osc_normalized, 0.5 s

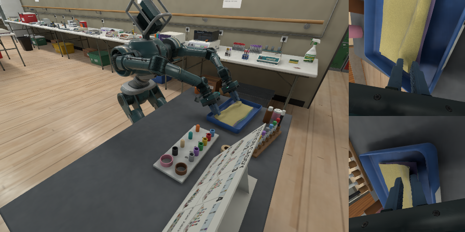R 591 43 774, 64 1 -77, -77 0 -64, 15. L 594 293 776, 64 2 -77, -77 1 -64, 15. Base. Camera 995 -794 1333, -56 62 -55, 74 67 1

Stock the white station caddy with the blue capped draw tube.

[-0.068, 0.001, 0.081, 0.000, 0.000, 0.000, 0.72, -0.067, -0.004, 0.078, 0.000, 0.000, 0.000, 0.73, 0.000, 0.000, 0.000]
